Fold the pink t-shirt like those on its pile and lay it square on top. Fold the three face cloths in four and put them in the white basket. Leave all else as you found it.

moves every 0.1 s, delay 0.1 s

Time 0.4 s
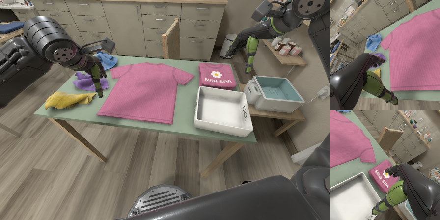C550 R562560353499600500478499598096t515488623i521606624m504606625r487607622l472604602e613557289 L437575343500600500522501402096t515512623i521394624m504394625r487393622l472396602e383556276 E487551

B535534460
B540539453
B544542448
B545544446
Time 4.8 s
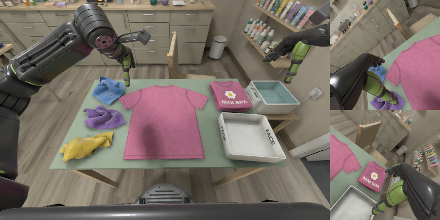C551 R588559335500600500500500600096t515488623i521606624m504606625r487607622l472604602e624556261 L463575352500600500500500400096t515512623i521394624m504394625r487393622l472396602e397555299 E499552

hold
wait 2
R498499498m500499500r500499500 Li500501500m500501500r500501500
R493501498 L497501501
R487503497t500501500m500499500r500498500l500499501 L495503503500499500500t500498500r500502500l500501501
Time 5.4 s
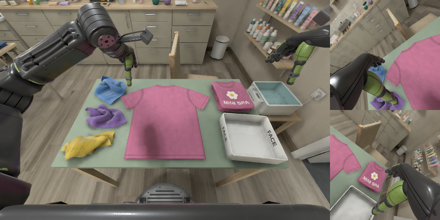C551 R588559334500600500500500600096t515488623i521606624m504606625r487607622l472604602e624556260 L464575353500600500499500400096t515512623i521395624m504394625r487393622l472396602e397555300 E500552

R479506495500499500500t500506502i500497501m500499500 L492505505i500501500m500502500
R473509494t500504501i500496501m500496500r500497500l500497502 L489506507500498500500t500496501i500503501m500504500r500503500l500503502
R466512493500499500500t500509502m500498500 L487508509t500498501l500502501
R461514491500499500500t500503500i500496500m500496500r500496500 L486510510500498500500t500496501i500504501m500505500r500505500l500502501
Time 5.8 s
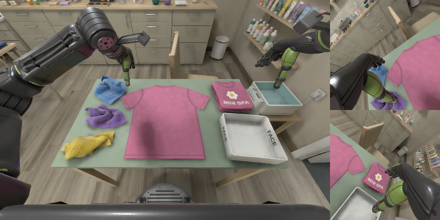C551 R579562333500600500499500600095t515492624i521602625m504603625r488603622l472602603e623557262 L460578356500600500502500400096t515509624i521397625m504397625r488396622l472398603e396556299 E500552

R457515490500498500500t500505501i500497501m500499500r500496500l500497501 L486513511500497500500t500493501i500504501m500500501l500502501
R455516490500498500500t500512502i500493502m500496501r500494500l500496502 L485514511501497500500t500495500i500505500m500504500r500504500l500502501
R454518489t500501500i500496500m500495500r500496500l500498501 L485513511501497500500t500494501i500503501m500502500r500503500
R454518489500498500500t500500499i500498499r500495500l500496502e483507525 L486514510500497499500t500485502i500508501m500506500r500505500l500503501
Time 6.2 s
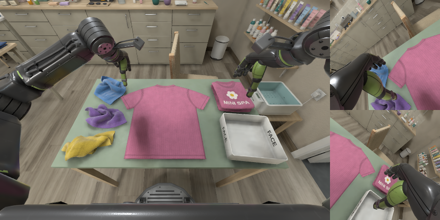C551 R563569329500600500497500600086t515499626i521599626m504601625r488599622l472599605e619561270 L456583360500600500505500400088t515503625i521402626m504399626r488401622l472402606e394559298 E500552

R455517489i500501498m500496499l500499501e482500525 L487514510500497500500t500498500i500503500m500505500
R456517488500498500500t500500499i500498499m500495500r500495500l500498501e480495525 L487515510500497500500t500494500i500503500m500502500r500504500l500502501
R456519488t500503499i500495500m500495500l501498501e478494526 L489515509500497500500t500505499i500498499m500503500r500503500l499500500
R456519488500499500500t500504499i500494500m500495500r500495500l501495502e477495527 L489515509501497500500t500501499i500501499m500505500r500505500l499501501
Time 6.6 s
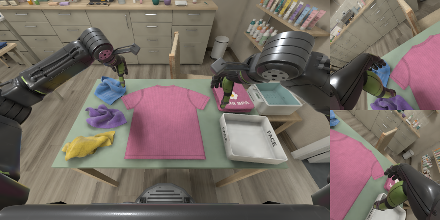C551 R541579324500600500495500600079t515500625i521594625m504594625r488593622l472596607e611562281 L449591366500600499510499400075t515496625i521407626m504405626r488406622l473407608e393562296 E500552

R456519488500498500500t500505500i500495500m500495500e472495528 L490516508501497500500t500501499
R456519487t500507500i500496500m500497500r500495500l500494502e469493528 L490515507500497500500i500503500m500505500r500505500l500504501
R456519487500498501500t500519500i500490500m500494500e467491526 L491516507500498500500t500497500i500505500m500505500r500504500
R457519488t500502500i500498500m500499500r500496500l500496501e463493525 L492516507501497500500t500496500i500505500m500505500r500505500l500503500
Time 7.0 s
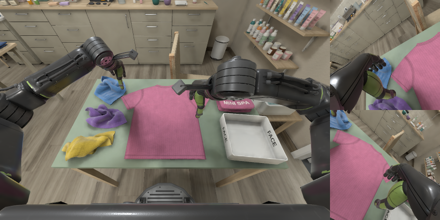C551 R521588320500600500492500600066t515507624i521588625m504589625r488588622l473590609e600559294 L445598370500600499514499401072t515496625i521409626m504411626r488411622l473412610e392564295 E500552

R457519487500499500500t500508500i500494500m500496500l500498500e459491525 L493516506501497500500i500504500m500505500l500501499
R456519485500499500500t500496500i500499500m500496500r500497500l500497500e456490523 L493517505500497500500t500496500i500505500m500505500r500505500l499499499
R454517484i500499500m500496500e450489520 L494516505500497500500t500496500i500505500m500504500
R454518484500499501500t500498500i500499500m500497500r500497500l500498500e447493516 L495517505500497500500t500496500m500505500r500505500l499502498
